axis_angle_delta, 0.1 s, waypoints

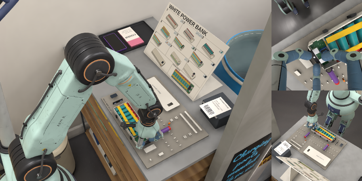R 384 21 29, 0 7 -100, 85 53 4, 25, tips 0 -21 133, 18 10 130, -18 10 133. Base. Camera 40 -532 1062, 32 59 -74, 88 -48 0

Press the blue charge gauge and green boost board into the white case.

position: -0.1 -0.1 -1.0; rotation: -0.29 0.57 0.77 0.3; gripper: 2.7; thumb: 0.0 -0.1 0.0; index: 0.1 0.1 0.2; middle: 0.0 0.0 0.0
base: 0.0 0.0 0.0
